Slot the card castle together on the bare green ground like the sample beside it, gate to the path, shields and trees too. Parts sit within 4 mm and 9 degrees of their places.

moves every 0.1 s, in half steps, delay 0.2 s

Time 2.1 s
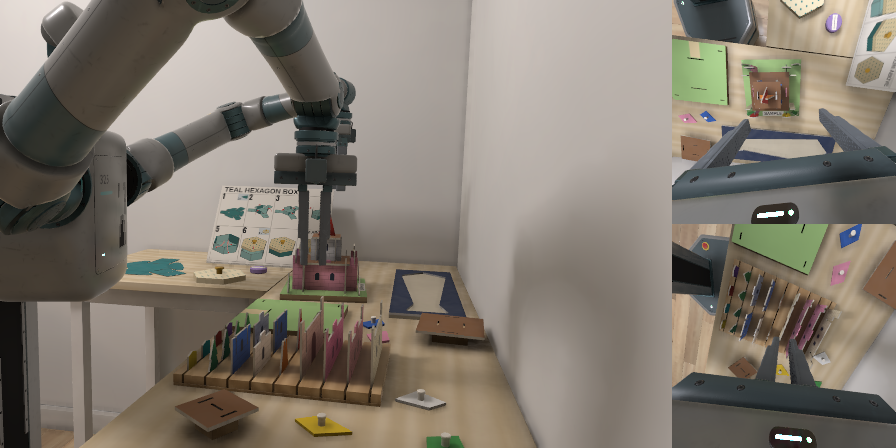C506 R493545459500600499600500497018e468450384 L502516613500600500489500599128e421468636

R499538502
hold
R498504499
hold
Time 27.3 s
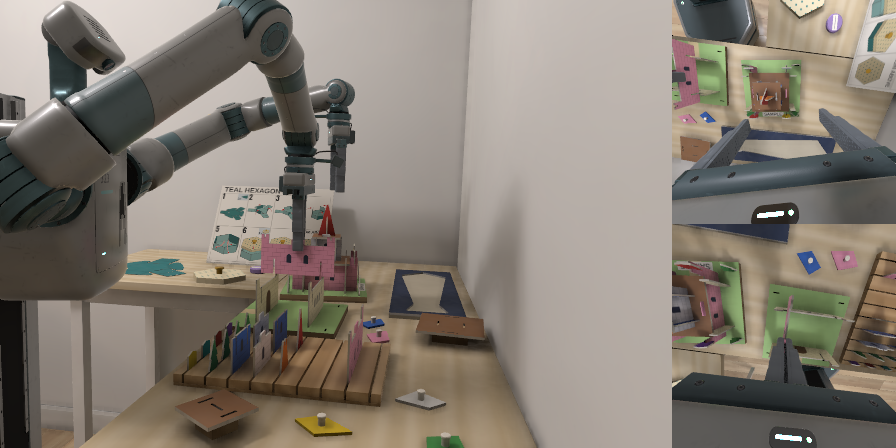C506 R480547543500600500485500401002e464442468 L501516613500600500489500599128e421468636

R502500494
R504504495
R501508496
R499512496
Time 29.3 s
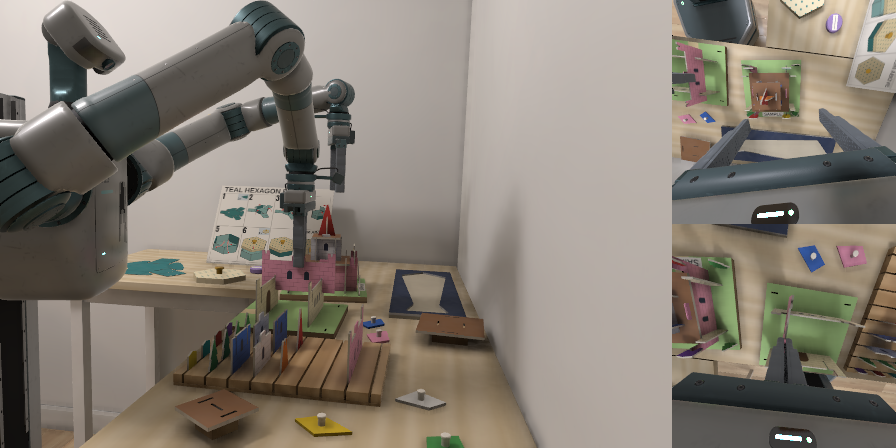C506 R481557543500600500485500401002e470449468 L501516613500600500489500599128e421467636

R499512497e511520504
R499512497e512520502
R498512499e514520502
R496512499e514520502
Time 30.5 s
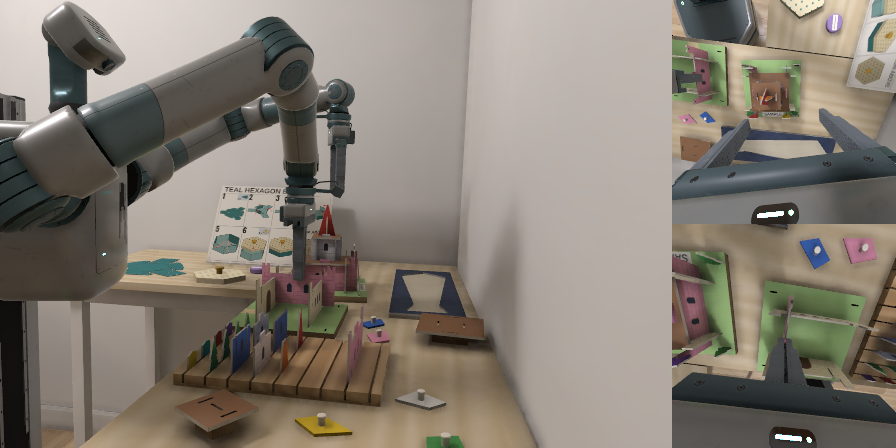C506 R481565543500600500485500401002e473455469 L501516613500600500489500599128e421468636

hold
R499502497
hold
hold
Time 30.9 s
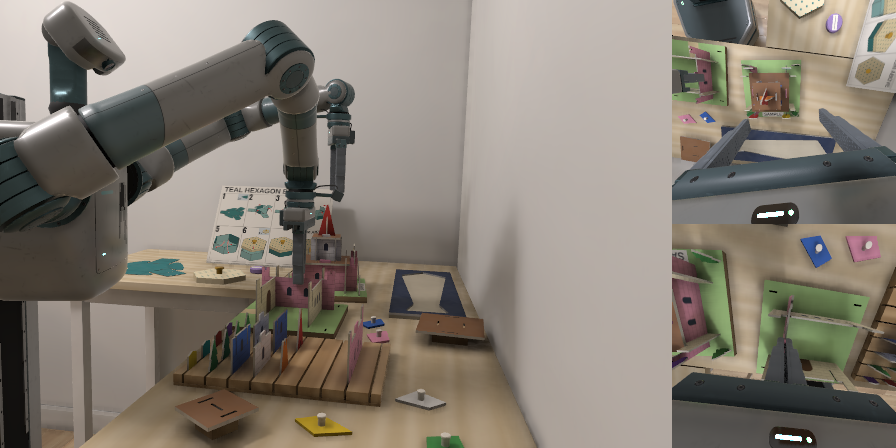C506 R481567543500600500485500401002e474456470 L501516613500600500489500599128e421468636

R499500497500500500516
hold
hold
hold
hold
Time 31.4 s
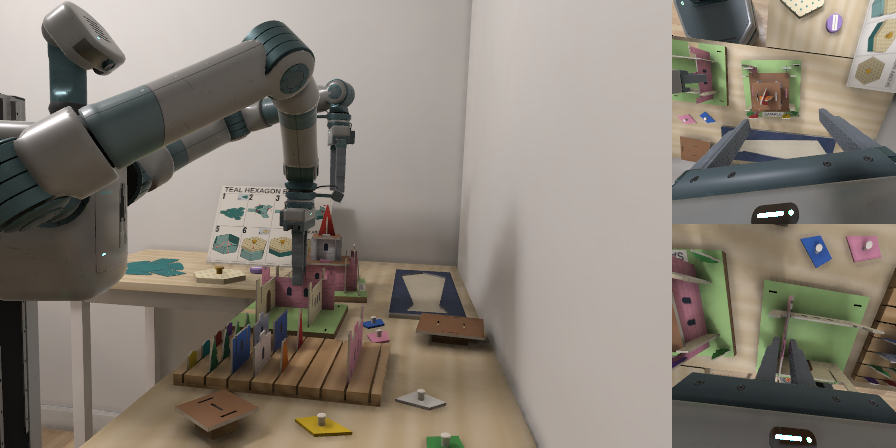C506 R481567543500600500485500401018e474456470 L501516613500600500489500599128e421468636

hold
R499486497
R499470497
R499444496
R501428492500498500500
R506432475500488500500
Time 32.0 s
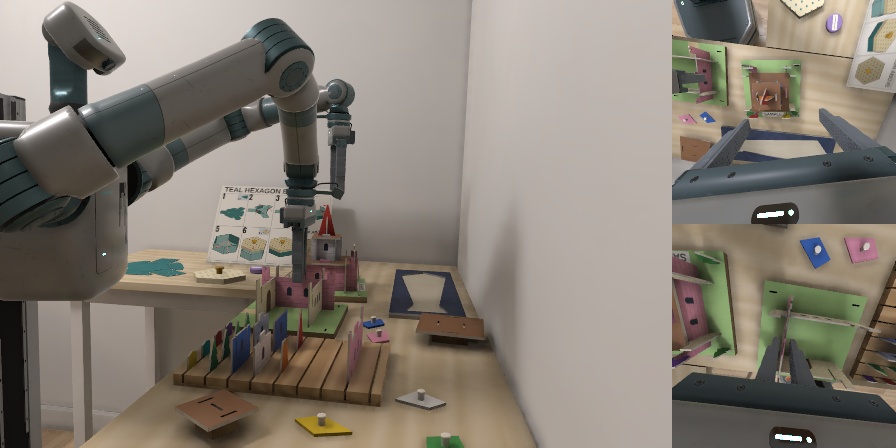C506 R481564543500600500485500401018e473455469 L501516613500600500489500599128e421468636

R514450452500476500500
R527474418500458500500
R536488392500444500500
R544496373500436500500
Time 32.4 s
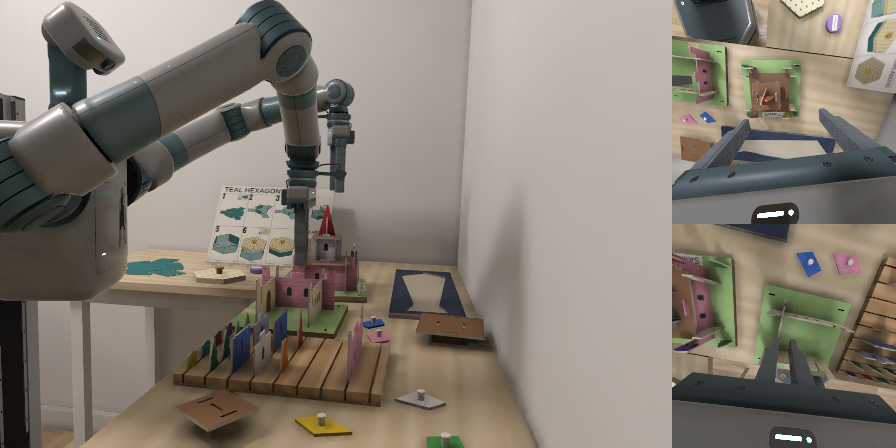C506 R483554536500600500497500400018e474450459 L501516613500600500489500599128e421468636

R544498365500430500500
R545498363500428500500
R546498361498428499500e526528363
R547498362498428499500e519530365
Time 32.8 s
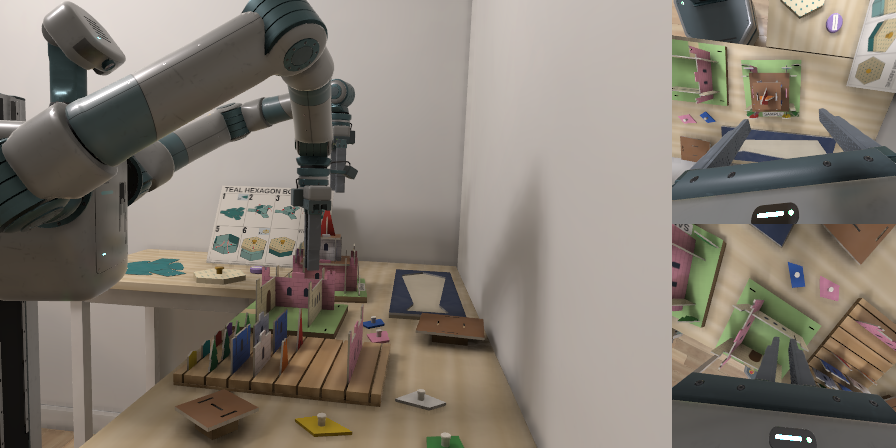C506 R491553514500600501537500407018e480452436 L501516613500600500489500599128e421468636

R547498362498428499500e510532367
R547498362497428501500e504538367
R546500361497428501500e496540370
R546498361500428500500e489542374
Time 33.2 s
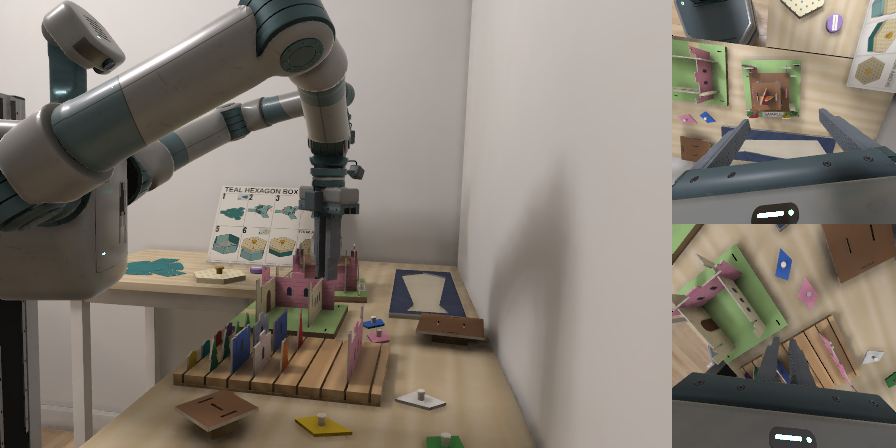C506 R498553494500600500568500427018e482456418 L501516613500600500489500599128e421468636

R544500365500430500500
R541508376500436500500
R534516395498446499500
R524526428498462499500
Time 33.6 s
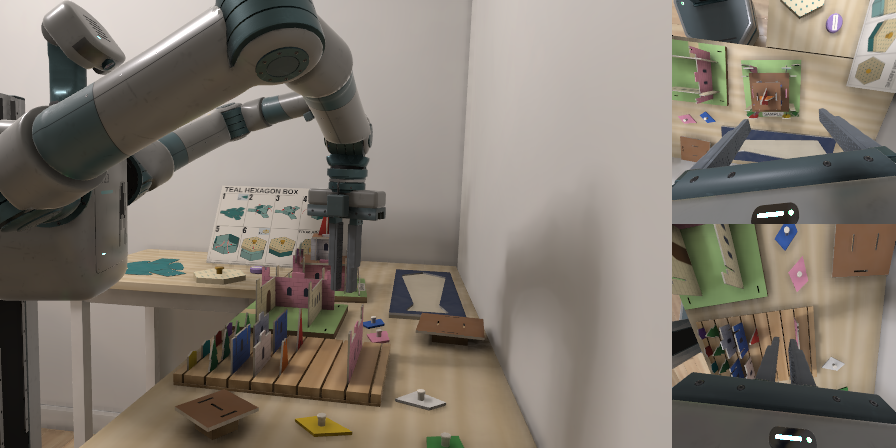C506 R507554468500600501594500465018e479464390 L501516613500600500489500599128e421468636

R512530456498476499500
R504524480
hold
R499502497
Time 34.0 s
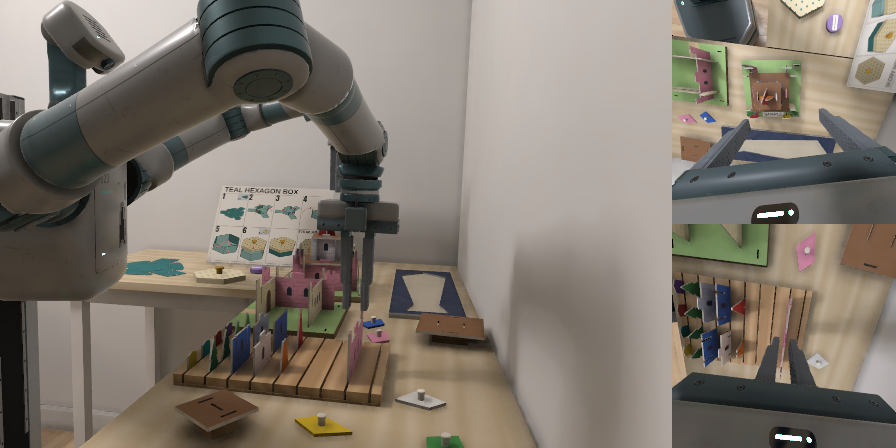C506 R510558459500600500598500482018e478469383 L501516613500600500489500599128e421468636

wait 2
R498508499
R498520499
R498538499e510516508
R499550497e514524509
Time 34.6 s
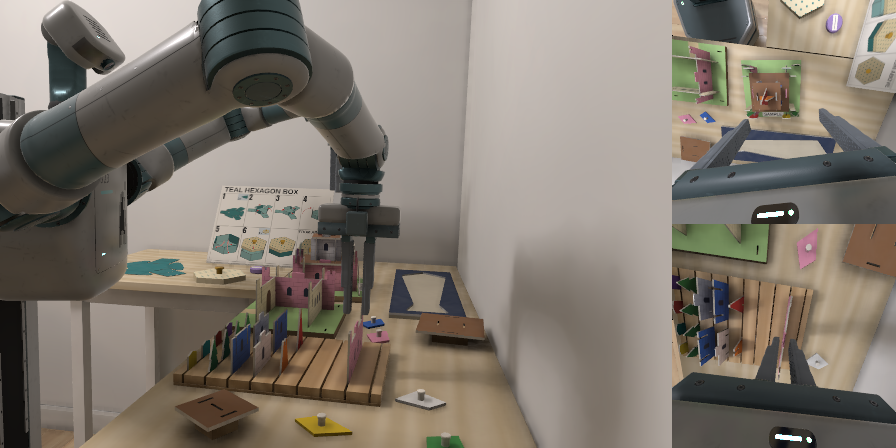C506 R511559458500600500599500483018e479471382 L501516613500600500489500599128e421468636

R499550497e512522508
R499540497
hold
R498508499
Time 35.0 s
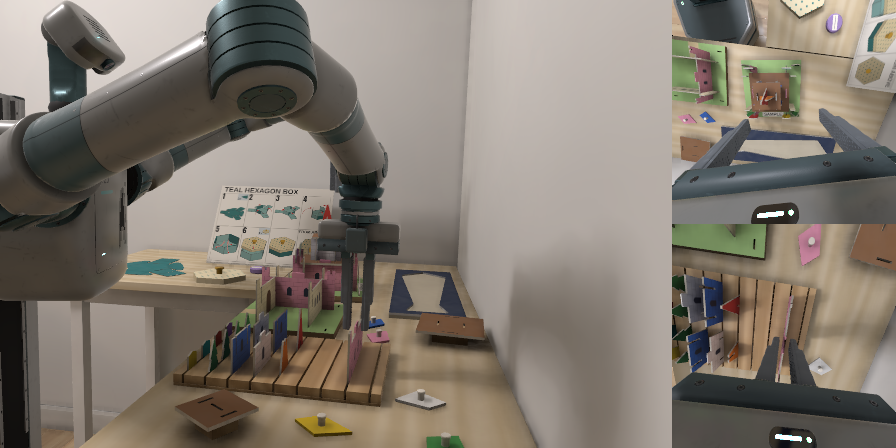C506 R511568458500600500599500483018e480474383 L501516613500600500489500599128e421468636

hold
hold
hold
R499498497500500500482
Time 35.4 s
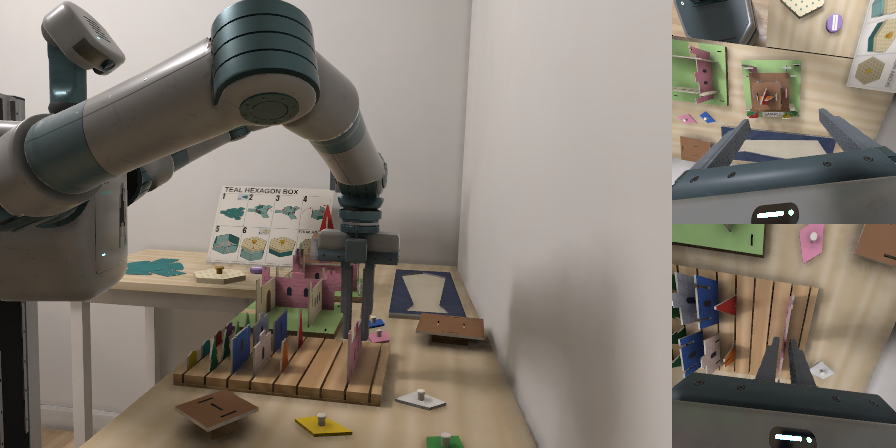C506 R511570458500600500599500483018e481475383 L501516613500600500489500599128e421468636

hold
hold
hold
hold
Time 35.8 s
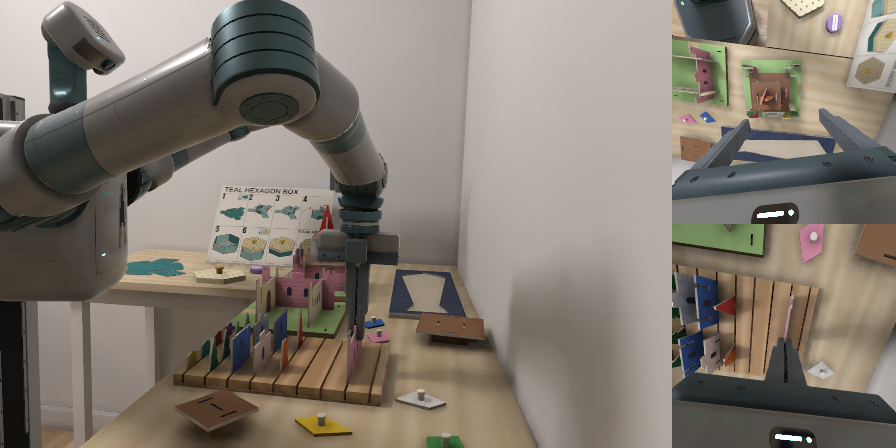C506 R511570458500600500599500483002e481475383 L501516613500600500489500599128e421468636

hold
R498486499
R498470499
R498440499
R495414503500502500500
R489386513500512500500
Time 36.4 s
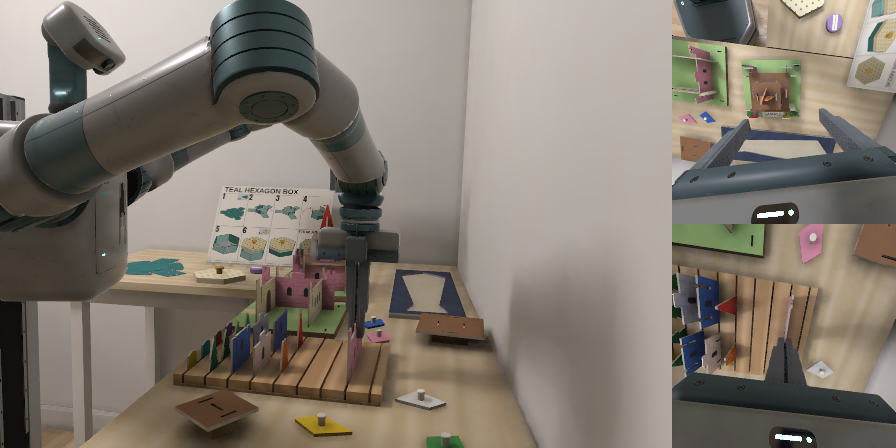C506 R511567458500600500599500483002e480473383 L501516613500600500489500599128e421468636

R481372527500522500500e478428522
R467374548500538500500
R457390568500552500500
R447420584500564500500
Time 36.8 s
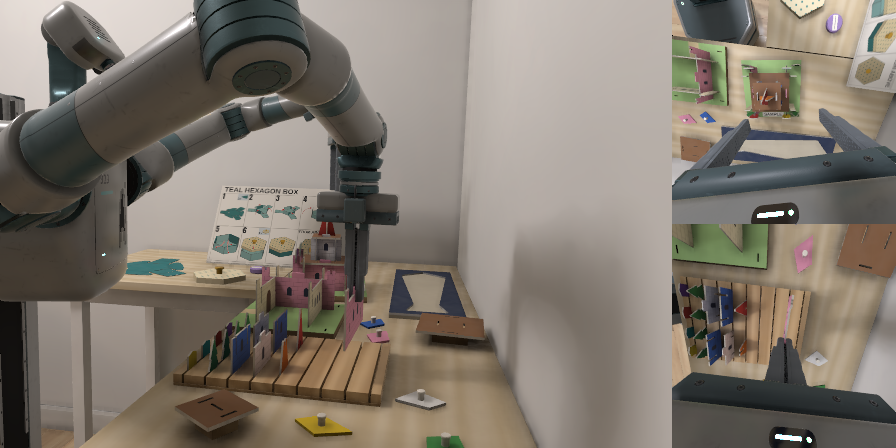C506 R509551460500600500597500477002e477465383 L501516613500600500489500599128e421468636

R443448589500570500500
R443474591500572500500e494442589
R442490593500574500500e492446594
R442496593502574501500e489450597
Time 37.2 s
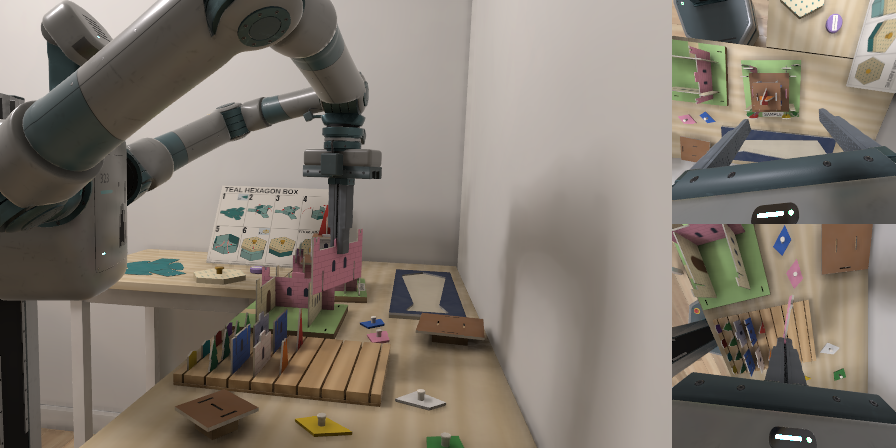C506 R500535475500600500581500442002e474450398 L501516613500600500489500599128e421468636

R440498592502574501500
R441498590502574501500
R443498591500572500500
R443498591501572498500
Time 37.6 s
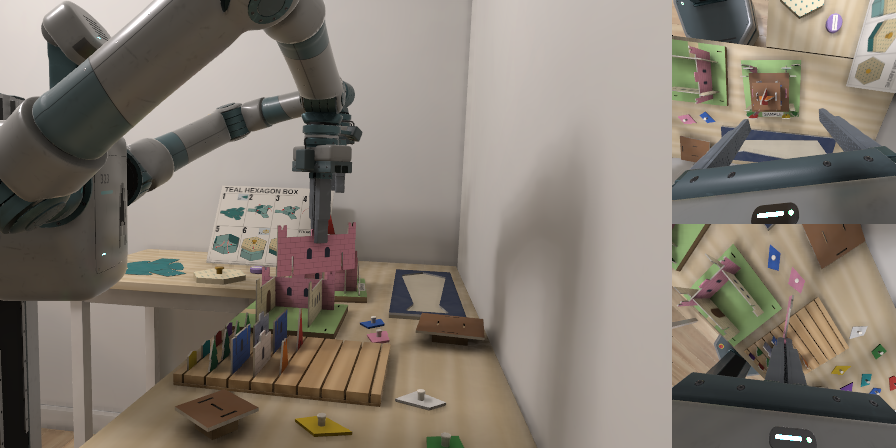C506 R491534492500600500549500413002e471441415 L501516613500600500489500599128e421468636

R443500591501572498500
R448508580503564499500
R457520566502554501500
R470544545502538501500e490498568
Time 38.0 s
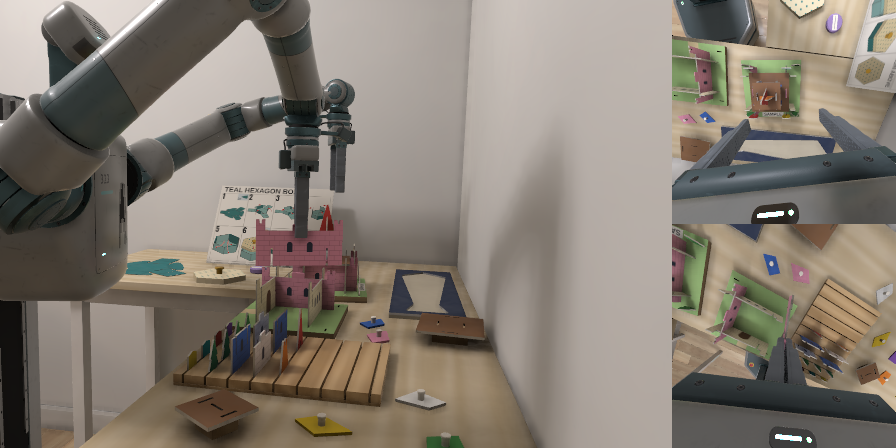C506 R481534508500600499508499400002e466434432 L501516613500600500489500599128e421468636

R481562527502524501500
R490562511
R495548503
R497528497
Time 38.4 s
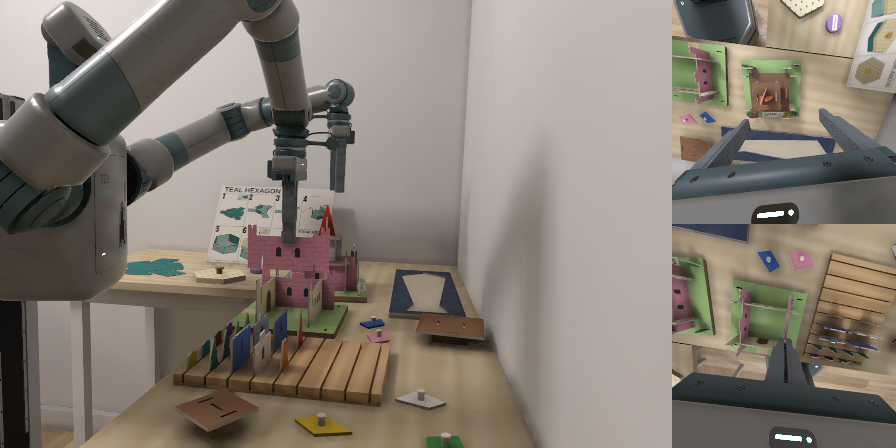C506 R477542516500600500486500401002e465434443 L501516613500600500489500599128e421468636

hold
hold
hold
hold
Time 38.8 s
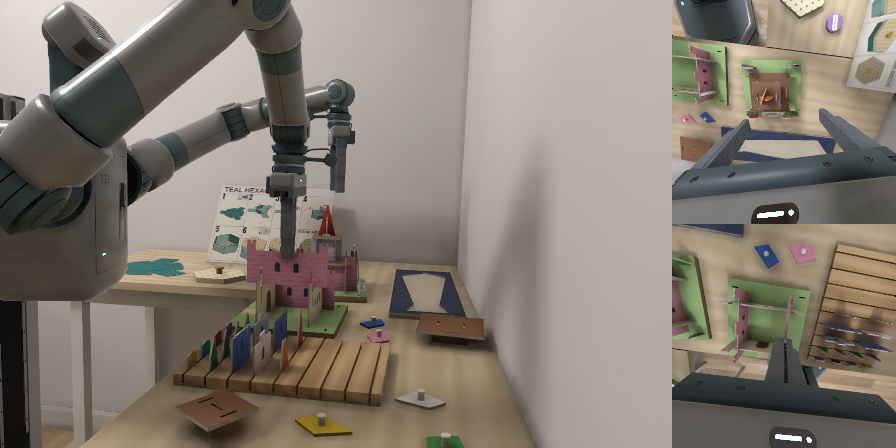C506 R477547516500600500485500401002e466435444 L501516613500600500489500599128e421468636

hold
R499500497
R499502497
R499506497
R498510499
R498512499
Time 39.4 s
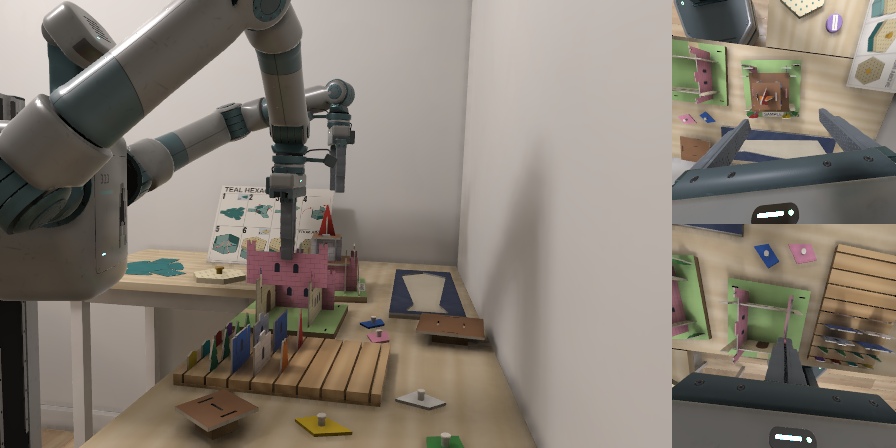C506 R477548516500600500485500401002e466435444 L501516613500600500489500599128e421468636

R499512497
R499512497
R499514497
R499514497
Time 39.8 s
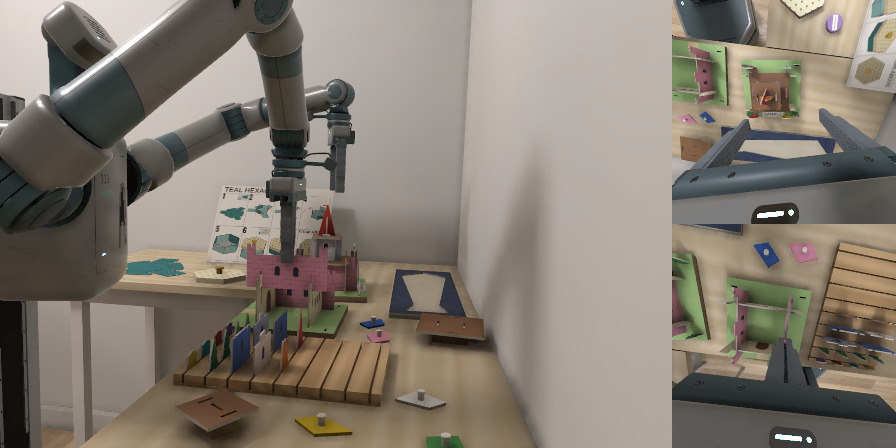C506 R477550516500600500485500401002e467436445 L501516613500600500489500599128e421468636

R499514497
R497512497
R497512497
R497512497
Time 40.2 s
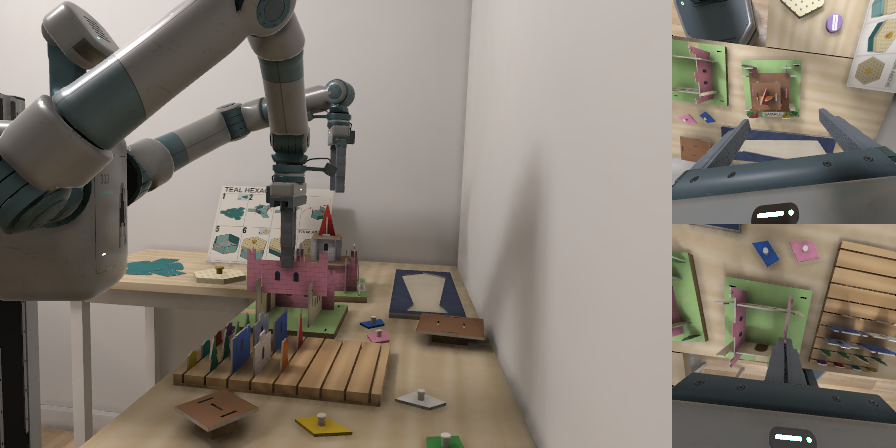C506 R477553516500600500485500401002e468437446 L501516613500600500489500599128e421468636

R498512499
R498512499
R499512497
R499512497
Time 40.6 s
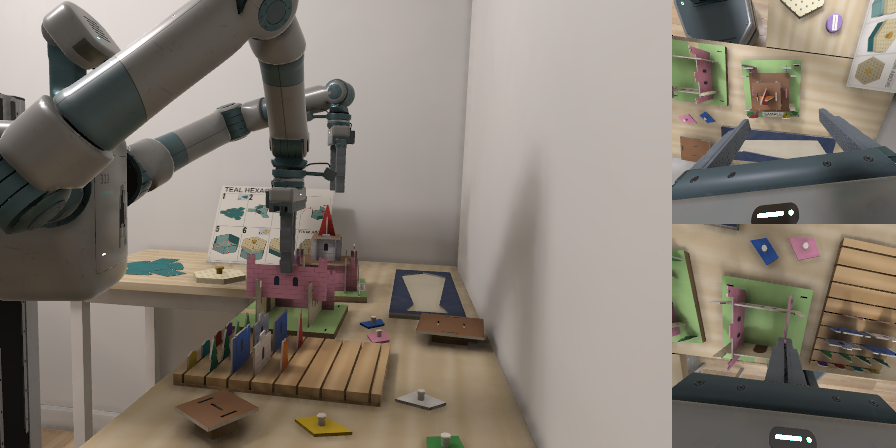C506 R476555516500600500485500401002e468438447 L501516613500600500489500599128e421468636

R499514497
R499514497
R499514497
R498512499
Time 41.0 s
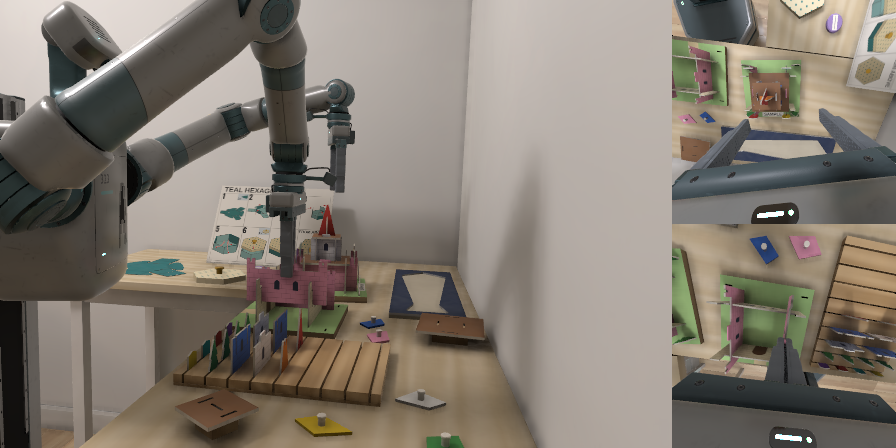C506 R477558516500600500485500401002e469439448 L501516613500600500489500599128e421468636

R498512499
R498512499
R499512497
R499512497
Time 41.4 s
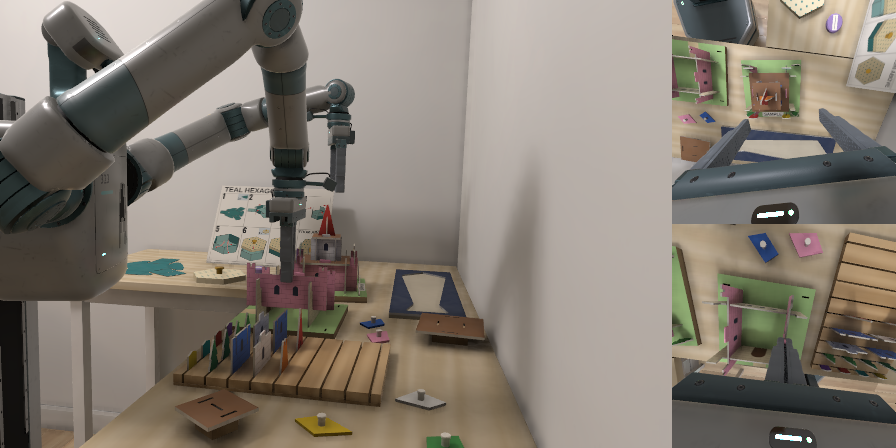C506 R477560516500600500485500401002e470440449 L501516613500600500489500599128e421468636

R499512497
R499512497
R499512497
R498514499
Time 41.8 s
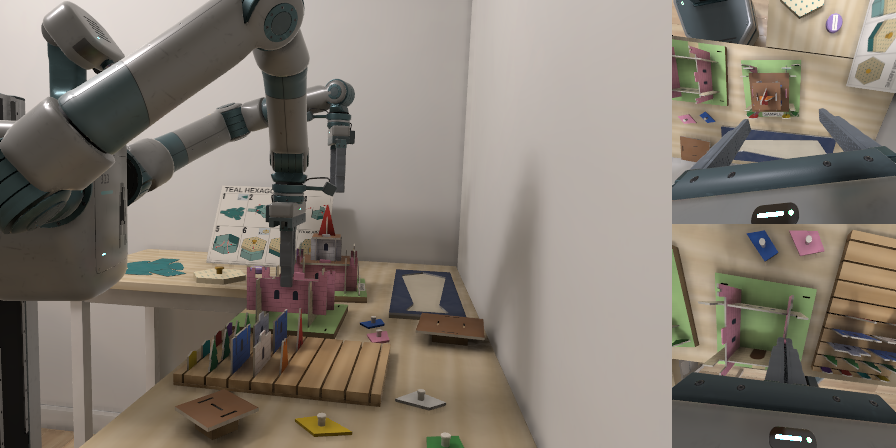C506 R477563516500600500485500401002e470441450 L501516613500600500489500599128e421468636

R498514499
R498514499
R498512499
R498510499
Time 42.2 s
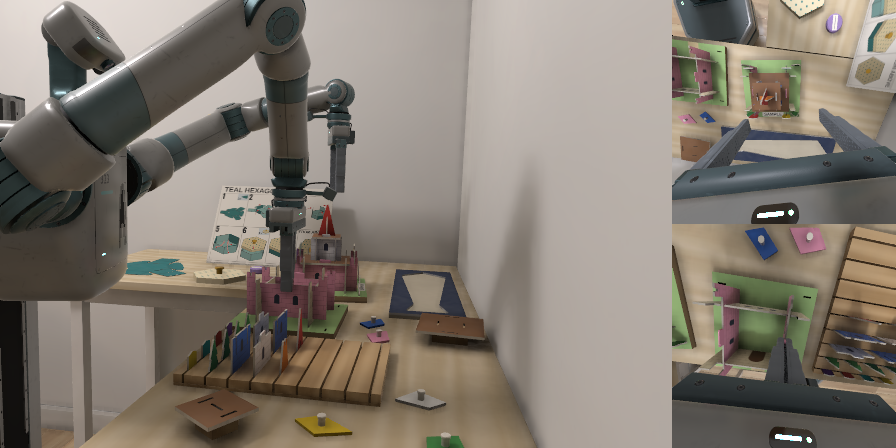C506 R477565516500600500485500401002e471442451 L501516613500600500489500599128e421468636

R499506497
hold
hold
R499500497500500500516
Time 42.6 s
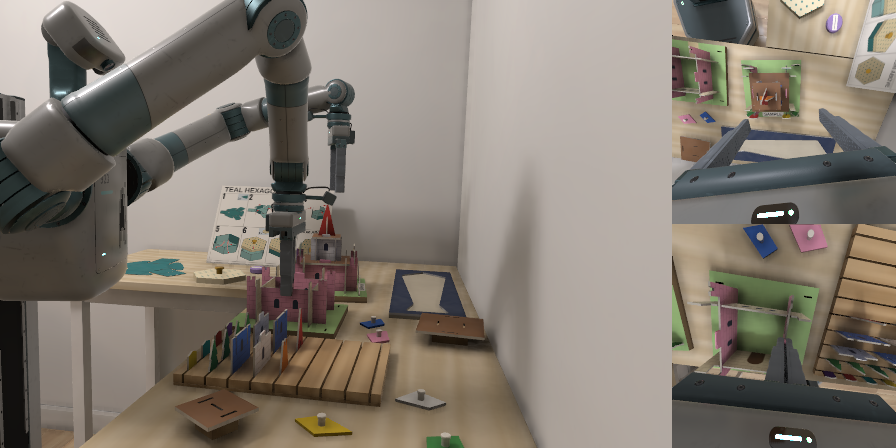C506 R477567516500600500485500401002e471443452 L501516613500600500489500599128e421468636

hold
hold
hold
hold
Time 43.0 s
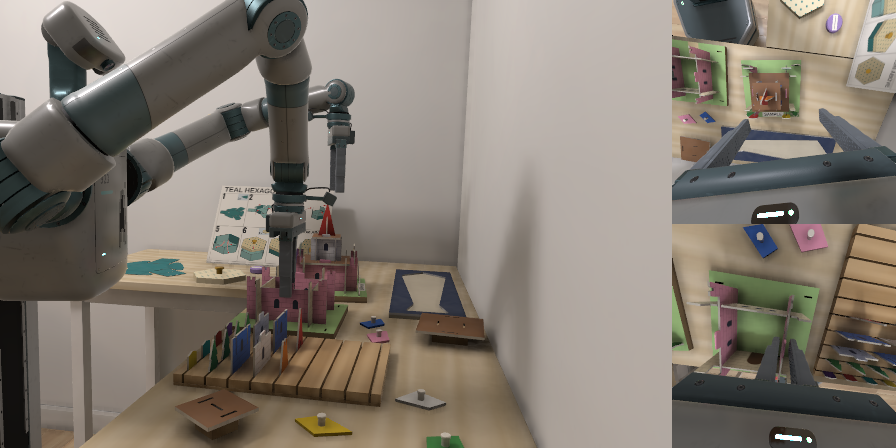C506 R477567516500600500485500401018e471443452 L501516613500600500489500599128e421468636

hold
R498486499 L503490490500498500500
R498472499 L511482480499494502500
R499446497 L523478463499486504500
R502430494500498500500 L536482449497478503500
R518430489499490497500 L550488430494472504500
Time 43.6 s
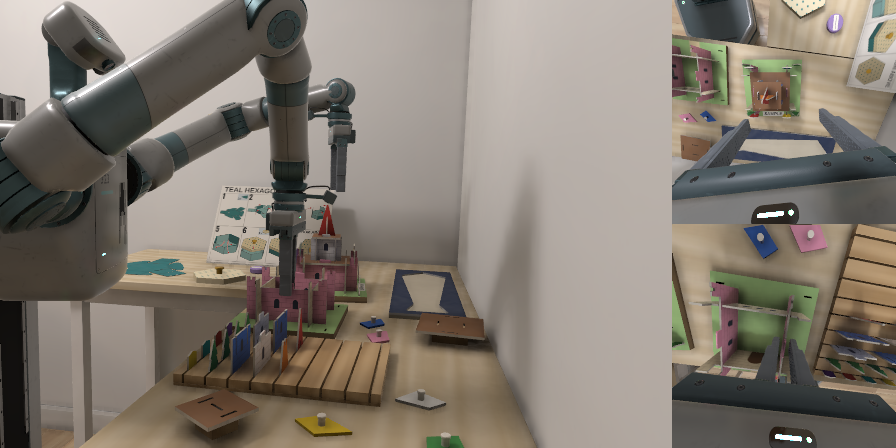C506 R477564516500600500485500401018e470442450 L503515611500600499487501599128e424466634

R538444481497480497500 L561494417494466504460e574480440
R567466469496464494500 L567498406492464506460e579480431
R594484457494450492512 L570498403492460506460
R616494450494440487500 L572498402492460504460
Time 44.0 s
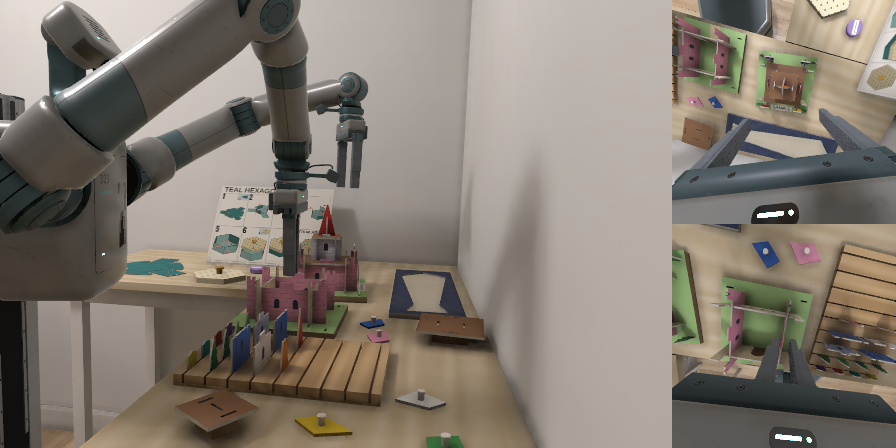C506 R481554514501600499492499400018e470439443 L511513600497600496470503595110e435463624

R627498447494436485500 L572500402492460504460
R629498446495434484500e537542445 L570506401491462503473
R629498446497432484500e535544440 L570518403491462503500
R631498448499432485500e531546437 L572540404489460501500
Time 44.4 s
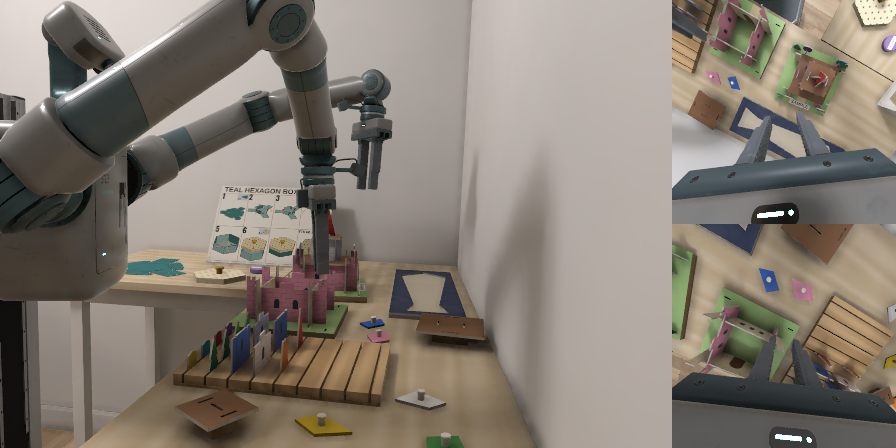C506 R500553506508600497527495404030e477446434 L524513583495599490448506585032e448462612

R631498448501432484500 L572562404489460501500
R633500449501432484500 L574586402489460501500e564546439
R630506450504432482500 L574600402489462501500e565552437
R629526452505432485500 L574610402489460501500
